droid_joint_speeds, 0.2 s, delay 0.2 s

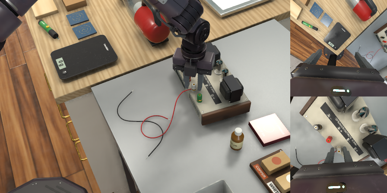R joints 112 20 147 82 27 28 152, 464 -514 75, 0 0 -100, 18 -98 0, 28. L joints 140 -12 -132 79 -42 57 -172, 492 -83 341, 0 0 -100, 0 -100 0, 110. Torso joints 836. Camera -219 -819 863, 55 39 -74, 49 -87 -10

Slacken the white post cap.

[0.00, 0.00, 0.00, 0.00, 0.00, 0.00, 0.00, 1.00, 0.00, 0.00, 0.00, 0.00, 0.00, 0.00, 0.00, 0.00, 0.000]
